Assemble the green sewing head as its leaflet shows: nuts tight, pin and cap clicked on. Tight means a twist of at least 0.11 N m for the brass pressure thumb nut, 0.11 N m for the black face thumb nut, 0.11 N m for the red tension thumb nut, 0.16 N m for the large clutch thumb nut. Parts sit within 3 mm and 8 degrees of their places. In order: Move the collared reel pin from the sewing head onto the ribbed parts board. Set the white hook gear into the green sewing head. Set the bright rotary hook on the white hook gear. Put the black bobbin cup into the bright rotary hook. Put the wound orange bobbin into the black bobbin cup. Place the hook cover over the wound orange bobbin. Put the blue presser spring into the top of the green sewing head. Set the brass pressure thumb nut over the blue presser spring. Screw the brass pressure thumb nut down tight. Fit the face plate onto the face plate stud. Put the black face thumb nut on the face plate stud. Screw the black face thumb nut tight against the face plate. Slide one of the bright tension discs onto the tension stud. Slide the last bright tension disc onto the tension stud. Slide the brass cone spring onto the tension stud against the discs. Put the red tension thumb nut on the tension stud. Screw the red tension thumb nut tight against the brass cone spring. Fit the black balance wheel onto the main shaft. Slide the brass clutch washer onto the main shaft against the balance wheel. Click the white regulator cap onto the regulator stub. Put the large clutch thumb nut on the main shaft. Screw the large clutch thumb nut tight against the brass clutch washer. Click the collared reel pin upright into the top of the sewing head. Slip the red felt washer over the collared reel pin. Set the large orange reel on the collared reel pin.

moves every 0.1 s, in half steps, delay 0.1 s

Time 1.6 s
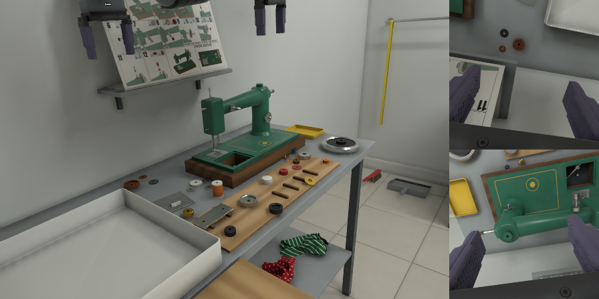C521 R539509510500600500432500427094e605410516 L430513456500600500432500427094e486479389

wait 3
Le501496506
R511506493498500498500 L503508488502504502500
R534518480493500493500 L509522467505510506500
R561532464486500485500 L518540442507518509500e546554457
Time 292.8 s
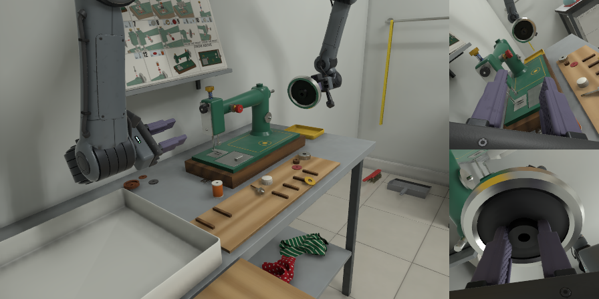C521 R573563542431501427570474434032e614477564 L471556426569500573552569450038e459478376

R458496533489502509500
R441496547488504514500
R434496554484506516500e416558452
R439494549486506514500e416564433
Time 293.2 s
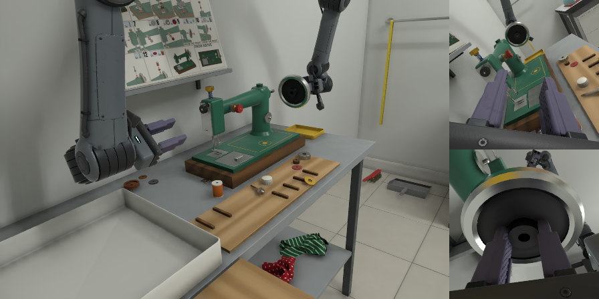C521 R562562552430488430571475434032e599486558 L471556426569500573552569450038e459478376

R463494529491504507500e449544446
R487496512e485518474
Re499506494
hold
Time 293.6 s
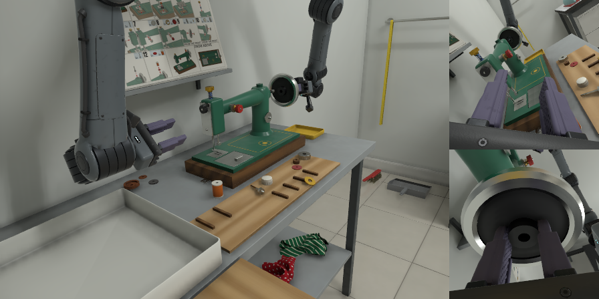C521 R557562556429484431570474434032e593491551 L471556426569500573553569450038e459478377

hold
hold
hold
R498496504
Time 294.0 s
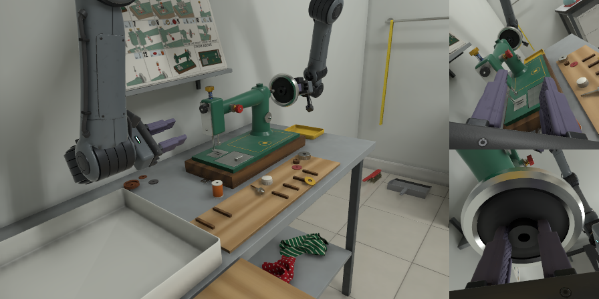C521 R557562556429484431570474434032e593491551 L471556426569500573552569450038e459478377

hold
R498496502
hold
hold
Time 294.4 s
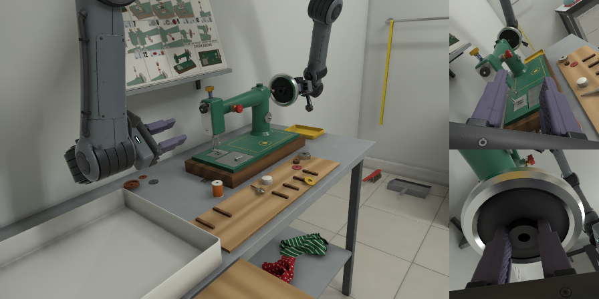C521 R556562556429484431570474434032e592492550 L471556426569500573552569450038e459478377

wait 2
R500494502e520492518 L500502500
Re547478541 L500506500e498506498
Re554480544 L502514502e498514498
Re551486538 L500520502e500520500
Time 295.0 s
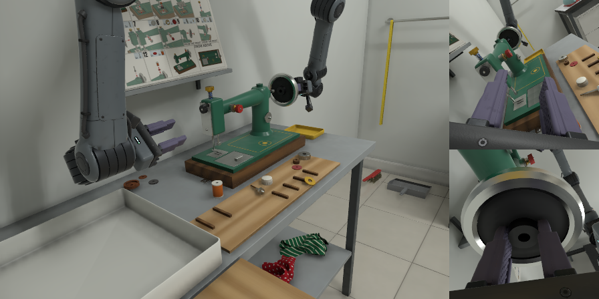C521 R556562556429484431570474434032e600489556 L471557425569500573552569450038e459480376

Re548488535 L498526500e500526500
Re546492531 L500530500e500530500
R500494502e543496527 L500532502e500532500
Re541498523 L500534502e498534500
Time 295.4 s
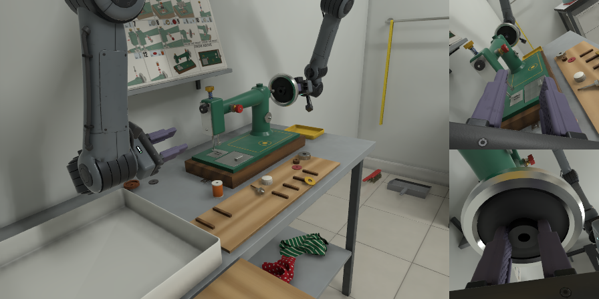C521 R556562556429484431570474434032e610487563 L471563425569500573552569450038e459486377

Re539502520 L500536502e498536500
Re534504516 L500534500e500536500
Re528506513 L500532500e500532498
Re523506509 L500528500e498528500
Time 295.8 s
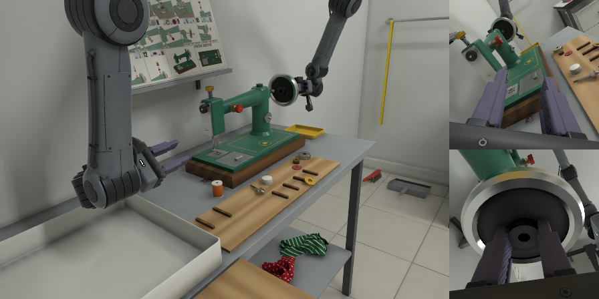C521 R556562556429484431570474434032e617488567 L471571425569500573552569450038e459494376

R500498500e519506506 L500522502e500522500
Re512506503 L500518500e500516500
L500512500e500510500
hold
